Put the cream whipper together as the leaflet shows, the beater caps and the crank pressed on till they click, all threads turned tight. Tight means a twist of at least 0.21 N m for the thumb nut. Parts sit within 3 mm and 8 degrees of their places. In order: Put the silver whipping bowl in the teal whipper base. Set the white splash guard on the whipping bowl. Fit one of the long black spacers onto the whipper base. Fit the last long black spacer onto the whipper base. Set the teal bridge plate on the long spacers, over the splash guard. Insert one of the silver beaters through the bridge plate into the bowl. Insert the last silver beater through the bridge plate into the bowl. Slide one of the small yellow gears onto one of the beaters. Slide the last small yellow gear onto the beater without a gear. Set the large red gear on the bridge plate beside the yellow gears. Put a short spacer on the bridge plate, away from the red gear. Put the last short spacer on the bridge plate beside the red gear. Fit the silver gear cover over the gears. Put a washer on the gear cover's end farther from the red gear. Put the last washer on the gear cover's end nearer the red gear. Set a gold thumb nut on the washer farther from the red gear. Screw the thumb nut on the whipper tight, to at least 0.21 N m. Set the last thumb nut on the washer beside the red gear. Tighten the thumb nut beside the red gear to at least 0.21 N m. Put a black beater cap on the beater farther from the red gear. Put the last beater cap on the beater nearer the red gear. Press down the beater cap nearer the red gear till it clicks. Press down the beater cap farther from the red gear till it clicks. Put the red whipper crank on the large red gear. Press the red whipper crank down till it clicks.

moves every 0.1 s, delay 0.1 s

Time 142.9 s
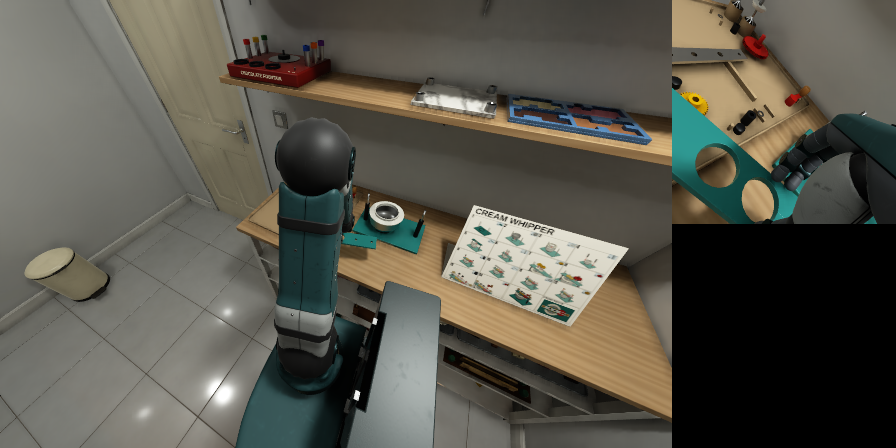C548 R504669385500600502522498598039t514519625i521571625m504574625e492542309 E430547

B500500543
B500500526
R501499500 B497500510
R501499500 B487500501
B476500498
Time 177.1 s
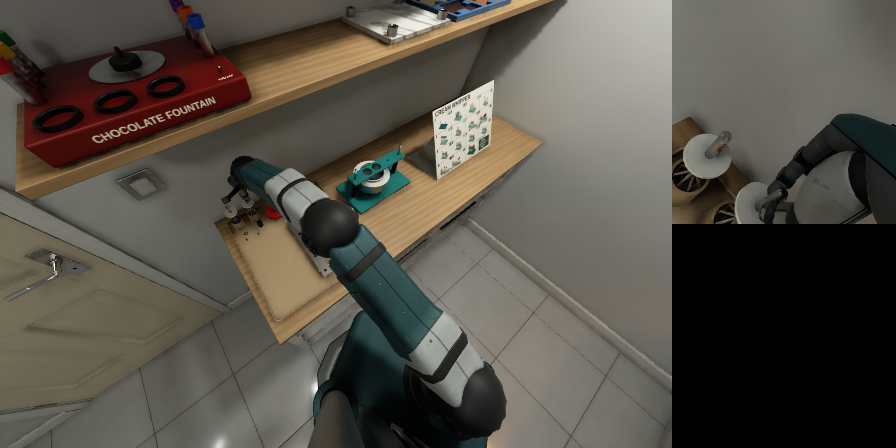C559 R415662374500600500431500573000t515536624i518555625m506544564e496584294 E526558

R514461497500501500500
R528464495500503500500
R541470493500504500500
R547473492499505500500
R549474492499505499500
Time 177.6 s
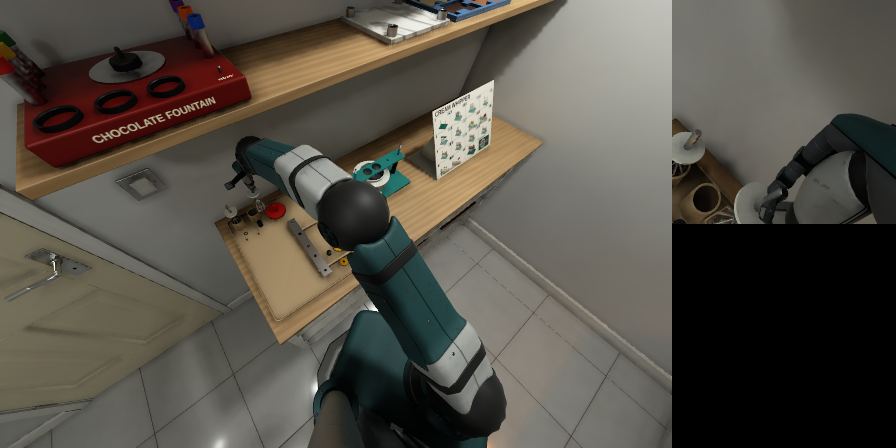C559 R429644371500600501435499576000t516536624i518555625m506545563e504567289 E526558

R548474492499505499500
R549474492500505499500
R549474493500506499500
R549474494499506499500
R550475497499507499500
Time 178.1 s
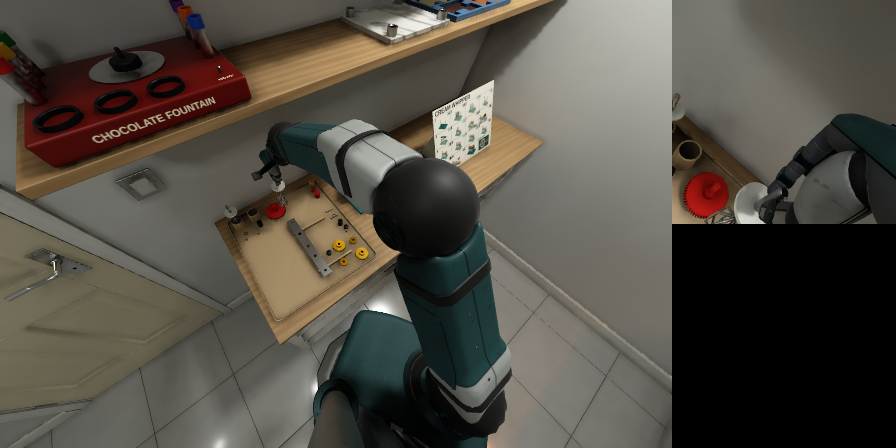C558 R454630367500600501443499582000t516536624i518555625m506545563e520549278 E526558

R551476500499508500500
R551477504500508500500
R551478507500508499500
R551481513499509499500
R551483518499510499500
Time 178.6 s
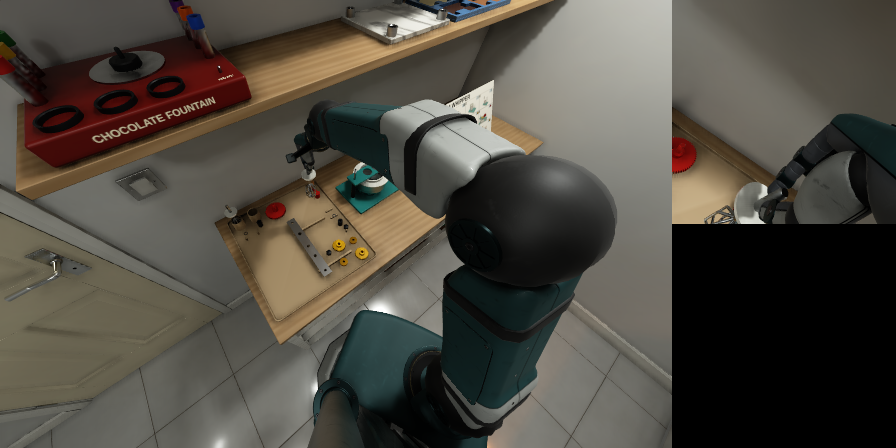C558 R480618368500600501455499589000t516536624i518555625m506545563e533539269 E526558

R550486524500510500500
R549488528500510500500
R546492533500510500500
R543496538500509500500
R541498541500508499500
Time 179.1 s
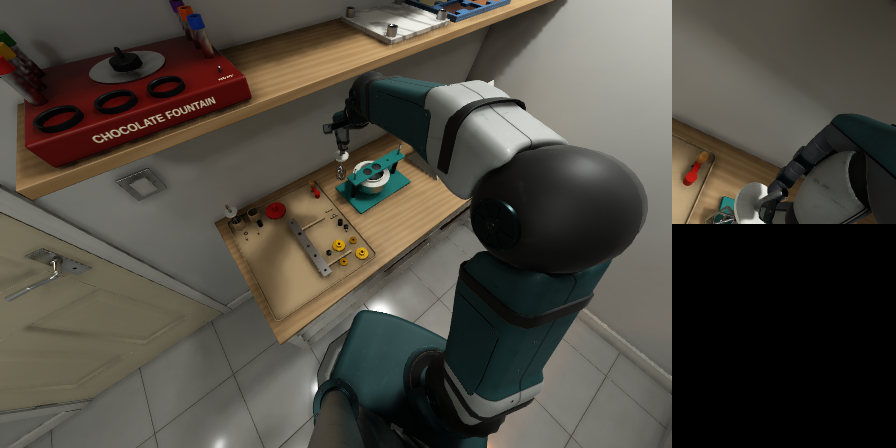C558 R504612382500600500473500596000t516536624i518555625m506545563e539539271 E526558

R539500542500508499500t504514496
R538503542500508500500
R536508541501507500500
R531518536501506500500
R526527528501505500500
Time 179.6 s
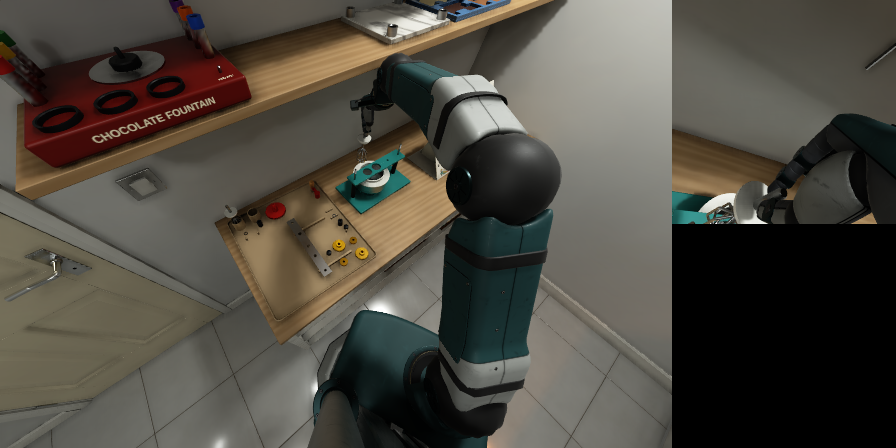C559 R523614404500600499487501599000t518536624i518555625m506545563e542549287 E526558

R518531519
R510531511501501500500
R505527505
R503522502
R501512501
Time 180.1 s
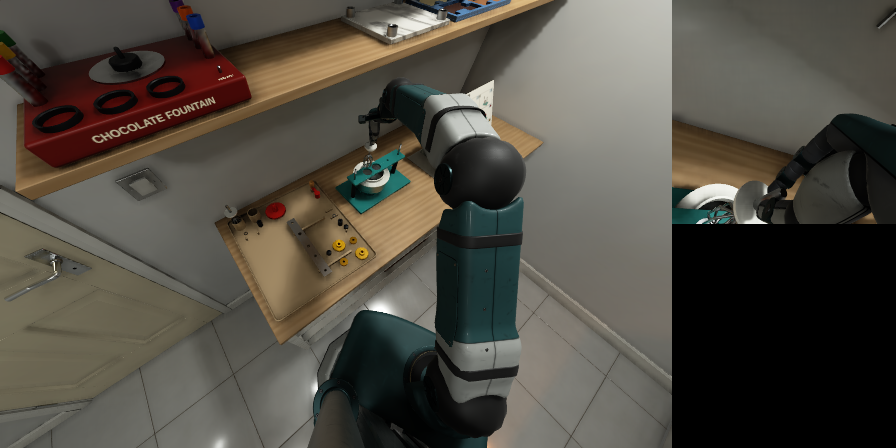C559 R530630411500600500491500600000t518536624i518555625m506545563e544557297 E526558

hold
R500500499500500500500
hold
hold
Rt501514495
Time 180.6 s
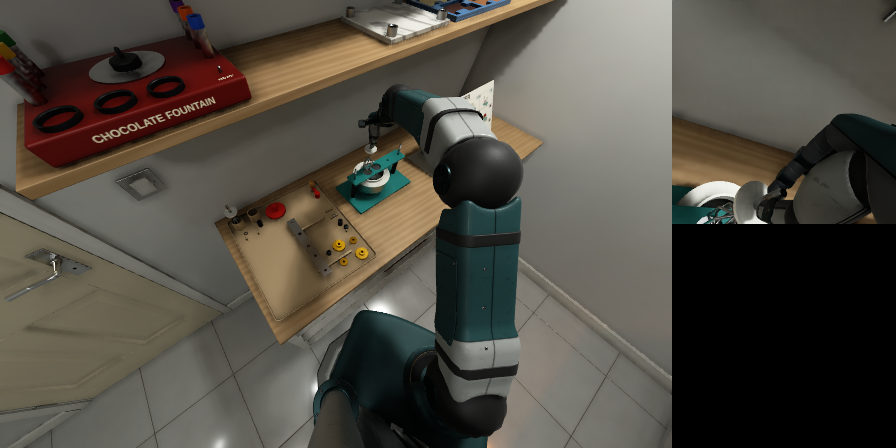C559 R530632412500600500491500600000t518536624i518555625m506545563e544558298 E526558

R500500499
R501502499500499499500
R502504499
R501505499
R500505499
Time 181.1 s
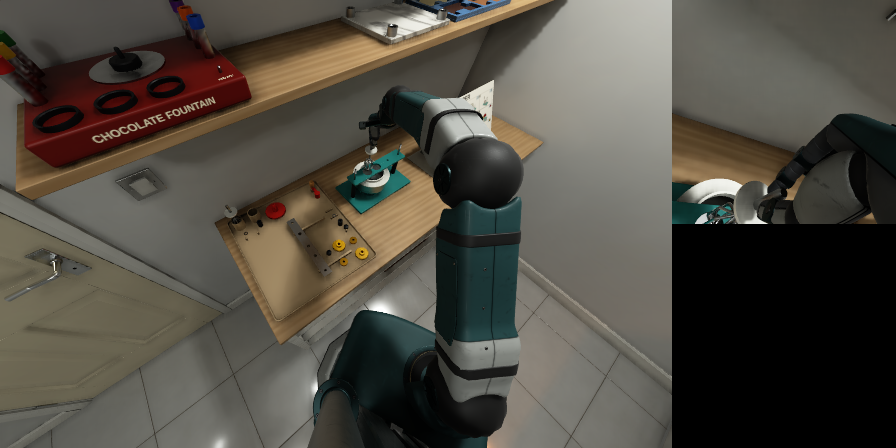C559 R531633411501600500490500599000t517536624i518555625m506545563e544558298 E526558

R500505500
R500505500
R500505500
R500506500
R500506500
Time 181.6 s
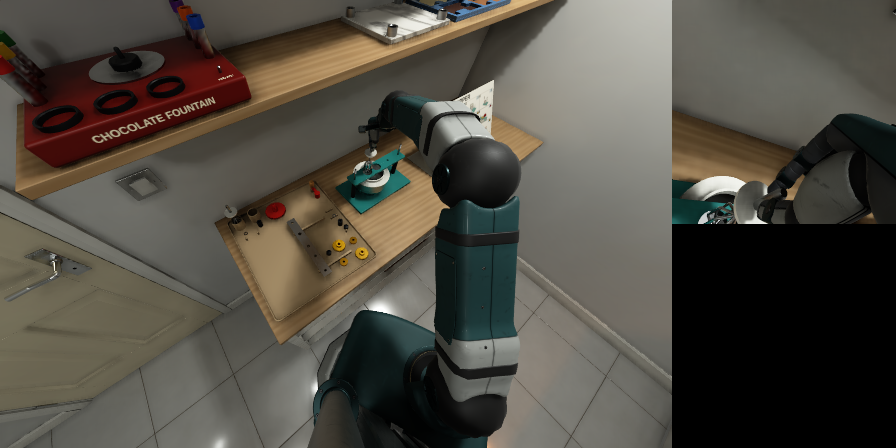C559 R531636411501600500490500599000t517536624i518555625m506545563e544558298 E526558

R500505499
R500505499
R500504500
hold
hold
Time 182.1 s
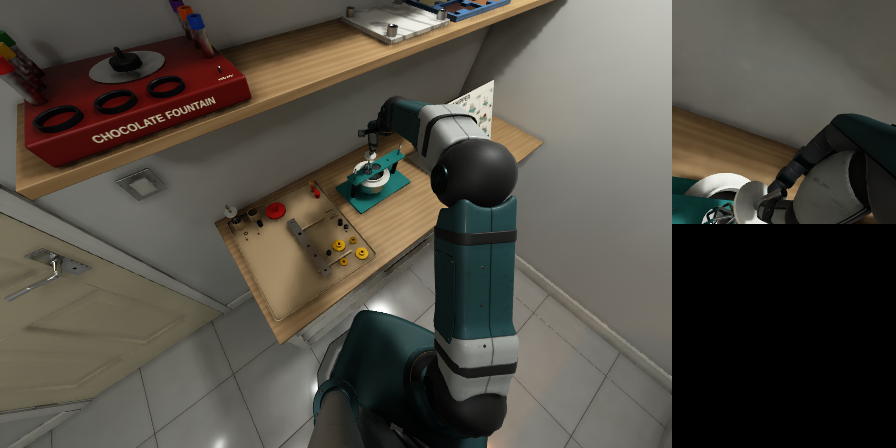C559 R530639411501600500490500599000t517536624i518555625m506545563e544559299 E526558

hold
R500506499
R500514500
R500519500
R501521500
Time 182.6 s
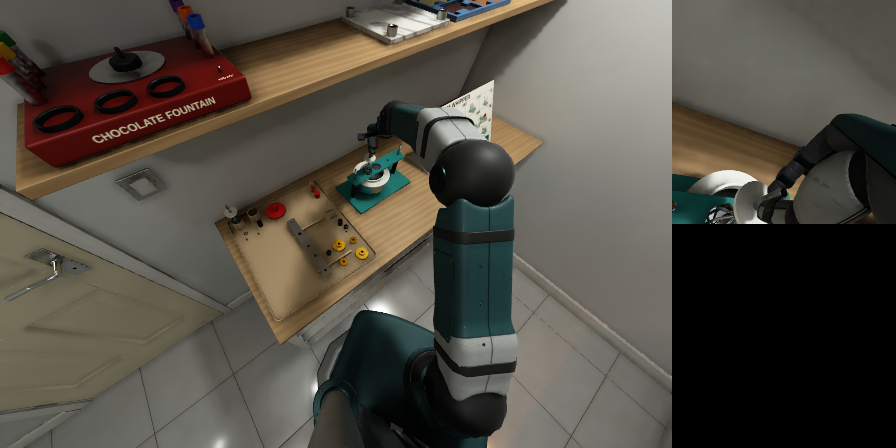C559 R530643411501600500490500599000t517536624i518555625m506545563e544560300 E526558

R501522499
R500521500
R500519500
R500515500
R500509500
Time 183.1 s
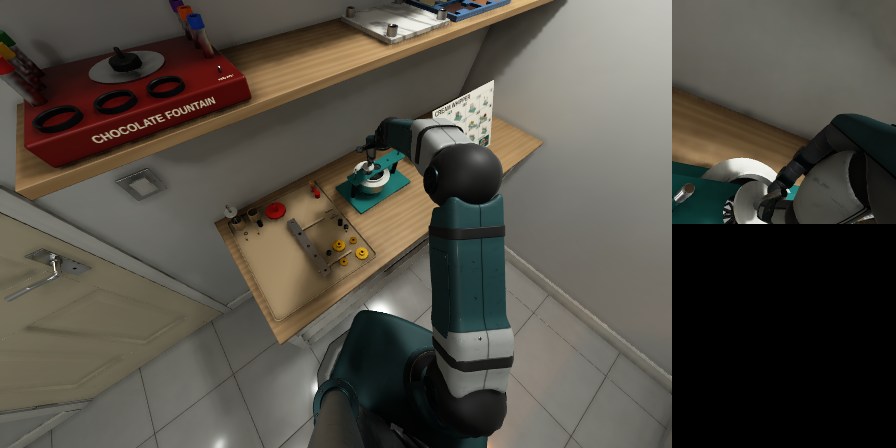C559 R531654411501600500490500599000t517536624i518555625m506545563e544564303 E526558

hold
hold
hold
R500500499
R500502500
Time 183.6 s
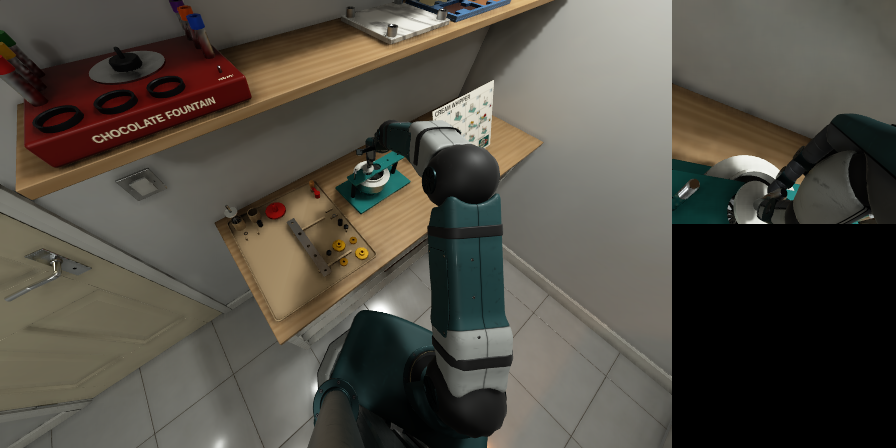C559 R531656411501600500490500599000t517536624i518555625m506545563e544565304 E526558

R500504500
R500505500
R500504500
R500504500
R500504500
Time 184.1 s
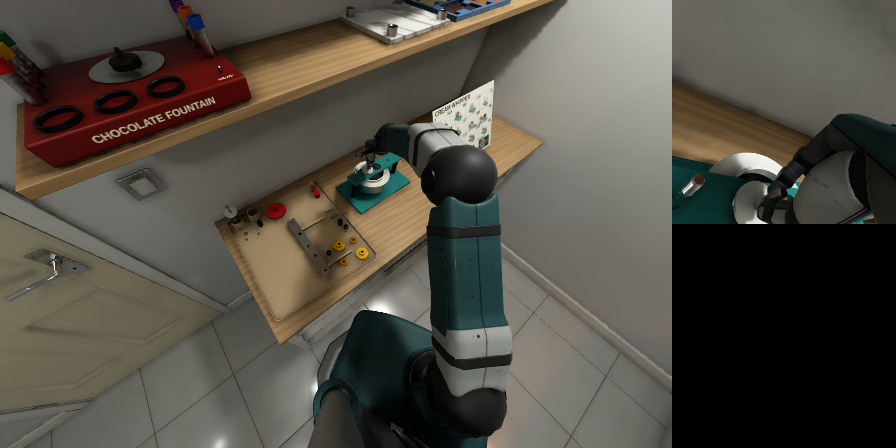C559 R530658411501600500490500599000t517536624i518555625m506545563e544565304 E526558

R500505499
hold
R500501500
hold
hold
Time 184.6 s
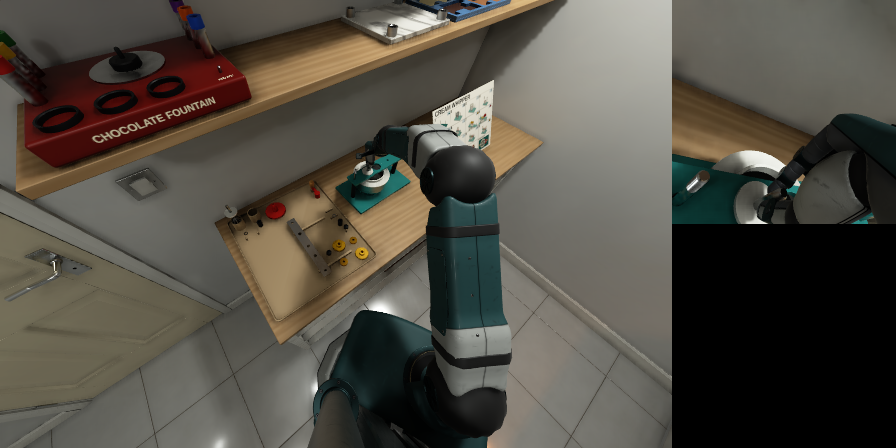C558 R530659411501600500490500599000t517536624i518555625m506545563e544566305 E526558

Rt501511496i501490496
Rt500504499i500497499
Rt500499500i500501500
Rt500497500i500503500
Rt500495500i500505500
R501500500t499493500i498509500m500499505
Rt499495500i498507500m500499506
Rt499498500m500501507
Rt499500500m500500506
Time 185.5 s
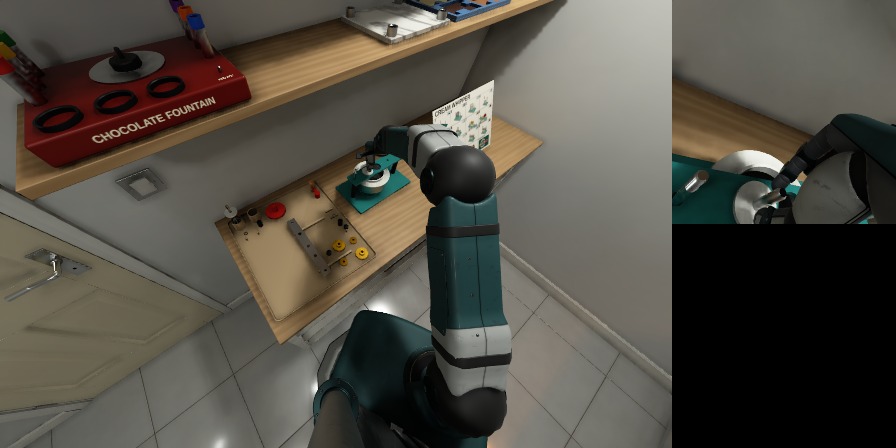C559 R531659411501600500490500599011t516528624i516564625m506544566e544566305 E526558

Ri499500500m500500505
Rm500499504
Rm500500502
hold
R500498500t500499500i500501500
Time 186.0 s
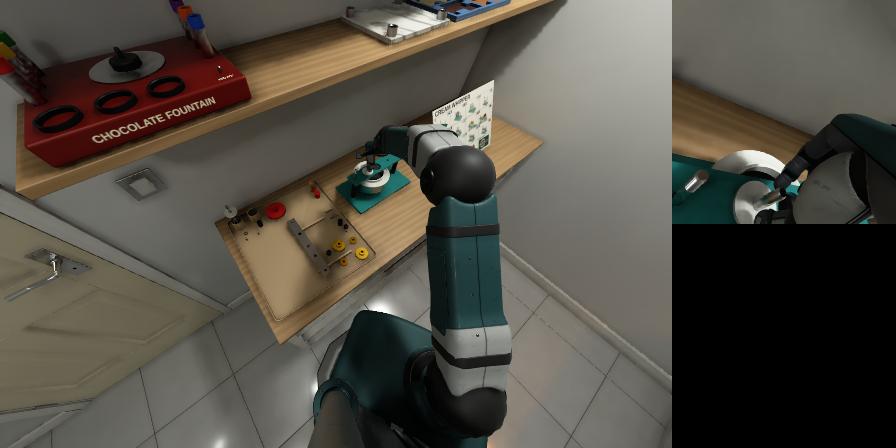C559 R531659411501600500490500599012t515528624i515565625m506544574e544566305 E526558

R499484499
R496469498500499500500
R484464494500497500500
R470471489500495500500
R458485485500493500500
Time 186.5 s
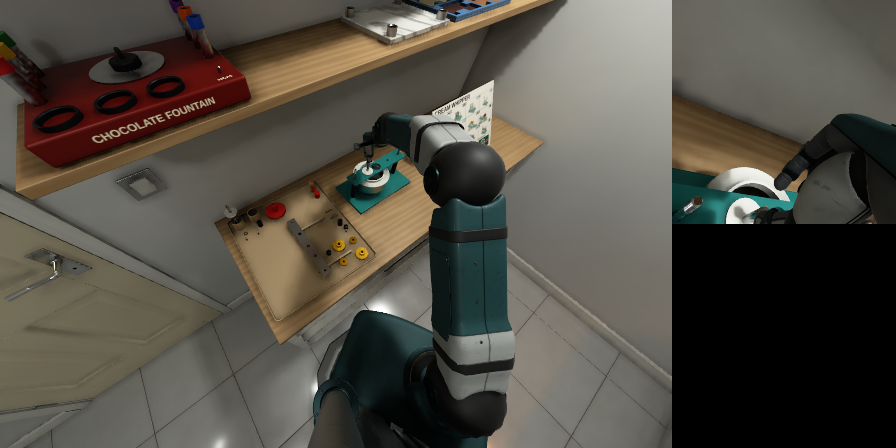C558 R526647410501600500487500599013t515527624i515566625m506544574e543562301 E526558

R451497482500492500500
R449503481500491500500
R449504482500491500500
R448504481499491500500
R448504481499492500500
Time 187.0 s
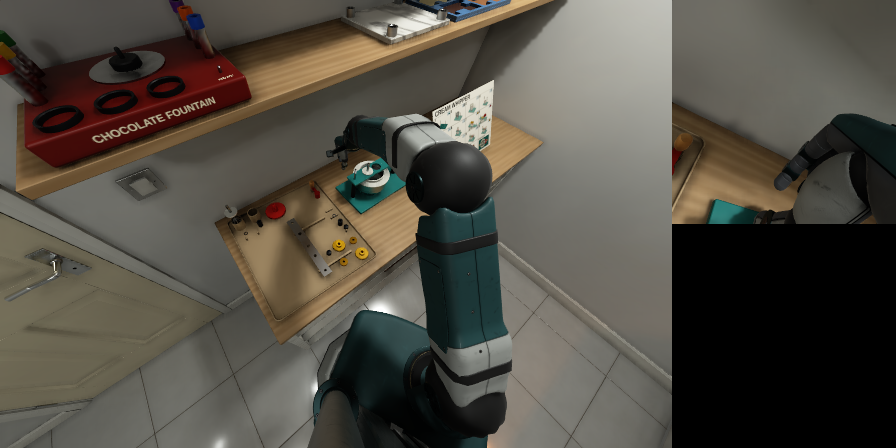C559 R501647400501600500471500596013t515527624i515566625m506544574e534558296 E526558

R447504481500491501500
R447504481500491501500
R448504481500491501500
R448504481500491501500
R447504480500491501500
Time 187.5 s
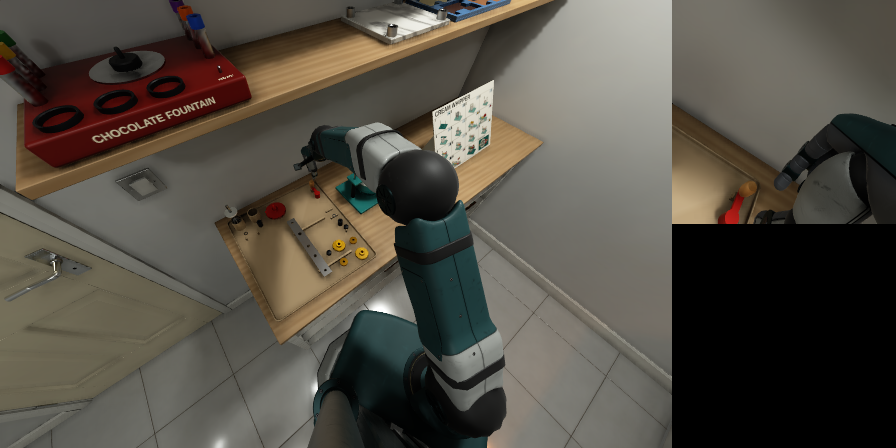C559 R473649390501600500456500590013t515527624i515566625m506544574e524559294 E526558

R448504480500492500500
R448504481500492500500
R448504481500492500500
R448504480500492501500
R448504480500492501500
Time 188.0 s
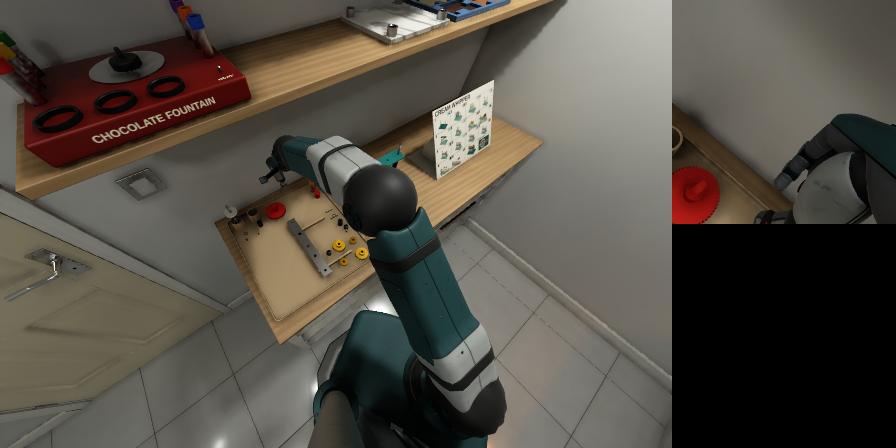C559 R446651381501600500443500582013t515527624i515566625m506544574e513564292 E526558

R448504480500492500500
R449504481500492500500
R450504481500493501500
R451504481500493501500
R456504483500494501500
